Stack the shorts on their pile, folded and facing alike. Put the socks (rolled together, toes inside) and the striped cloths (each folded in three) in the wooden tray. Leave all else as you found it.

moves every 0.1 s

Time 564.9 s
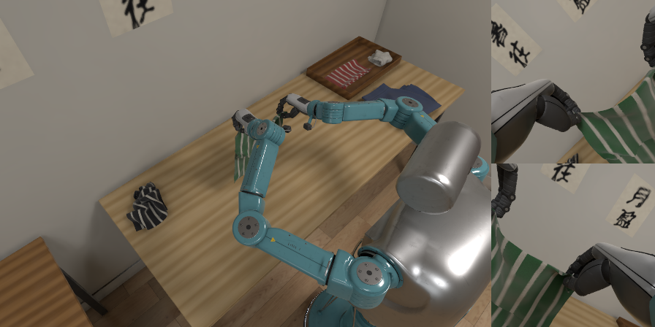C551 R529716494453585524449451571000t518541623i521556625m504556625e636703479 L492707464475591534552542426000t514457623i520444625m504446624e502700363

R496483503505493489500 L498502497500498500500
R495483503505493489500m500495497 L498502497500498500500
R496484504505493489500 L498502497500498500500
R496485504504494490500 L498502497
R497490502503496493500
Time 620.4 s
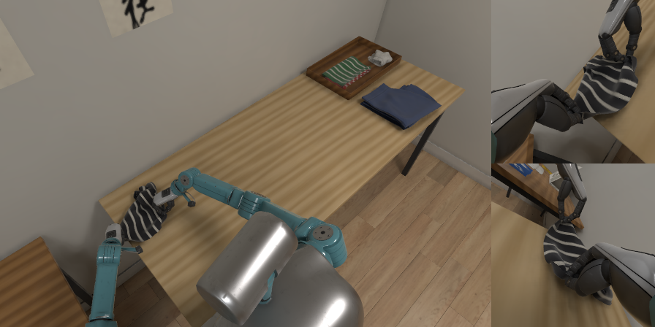C551 R412792432486599498402485483000t515543622i521555625m504555623e504741407 L378785398490597521540523411000t515456622i521443625m504446623e403748295

R505472499499505504500 L503475500502500501500
R505472499499505504500 L503475499502500501500
R504472499499504504500 L503475499502500500500e494490497
R504474499499504504500 L502476500502500500500
R503483500 L501485500
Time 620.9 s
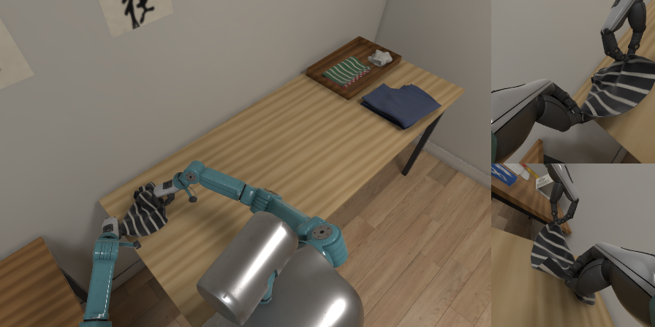C551 R414777432478598498403478492000t515543622i521555625m504555623e514745412 L380772398489596525539527412000t515456622i521443625m504446623e400744293

hold
R499499500500500500500
R499500500
hold
hold
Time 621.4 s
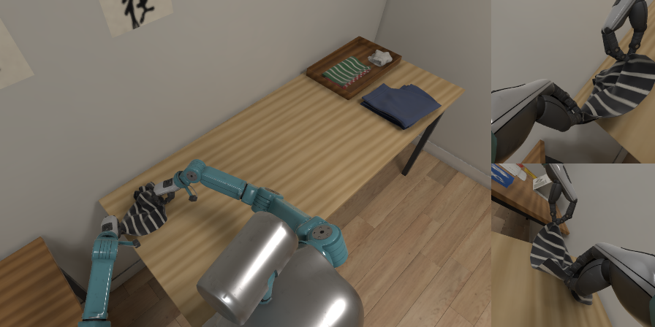C551 R414776432478597498403478493000t515543622i521555625m504555623e514745412 L380771398489596525539527412000t515456622i521443625m504446623e400743293

hold
hold
hold
hold
hold
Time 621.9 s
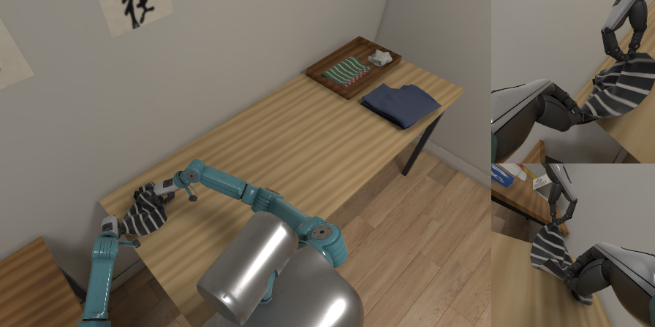C551 R414776432478597498403478493000t515543622i521555625m504555623e514745412 L380771398489596525539527412000t515456622i521443625m504446623e400743293

hold
hold
hold
hold
hold
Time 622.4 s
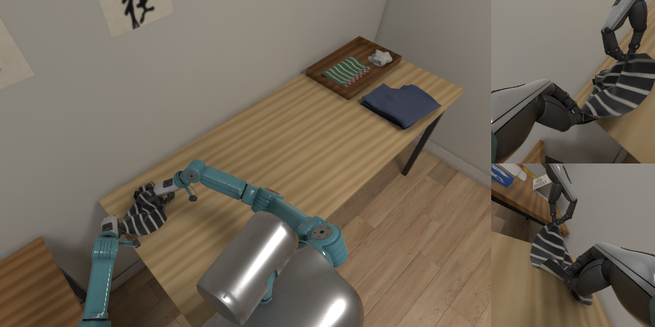C551 R414776432478597498403478493000t515543622i521555625m504555623e514745412 L380771398489596525539527412000t515456622i521443625m504446623e400743293

hold
hold
hold
hold
hold
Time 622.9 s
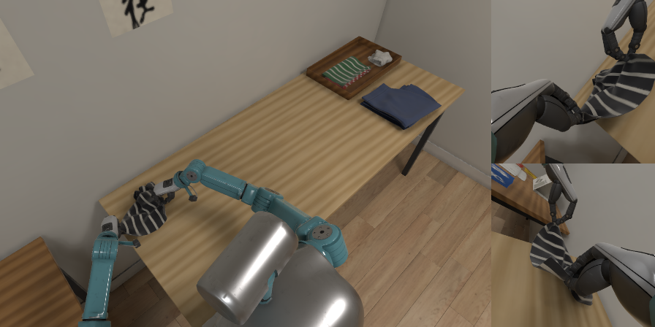C551 R414776432478597498403478493000t515543622i521555625m504555623e514745412 L380771398489596525539527412000t515456622i521443625m504446623e400743293

hold
hold
hold
hold
hold
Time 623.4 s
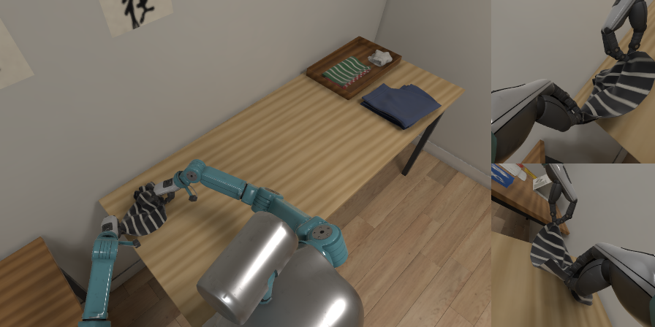C551 R414776432478597498403478493000t515543622i521555625m504555623e514745412 L380771398489596525539527412000t515456622i521443625m504446623e400743293

hold
hold
hold
hold
hold
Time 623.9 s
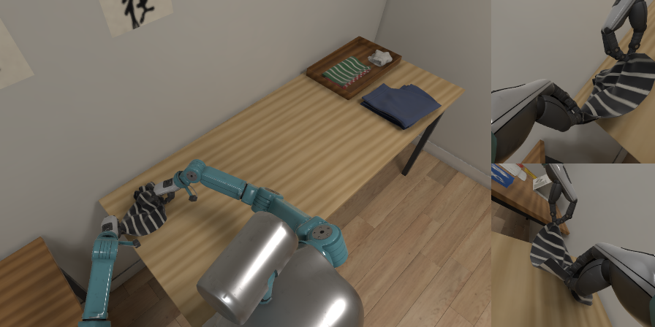C551 R414776432478597498403478493000t515543622i521555625m504555623e514745412 L380771398489596525539527412000t515456622i521443625m504446623e400743293

hold
hold
hold
hold
hold
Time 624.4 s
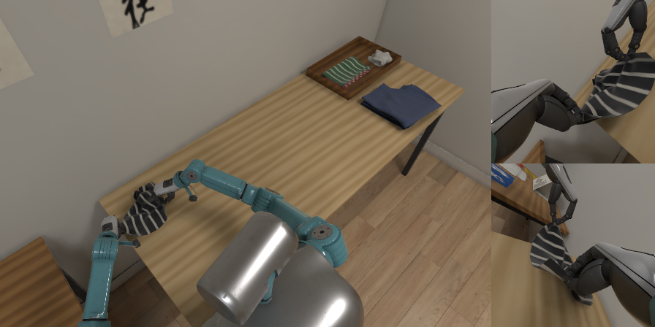C551 R414776432478597498403478493000t515543622i521555625m504555623e514745412 L380771398489596525539527412000t515456622i521443625m504446623e400743293

hold
hold
hold
hold
hold
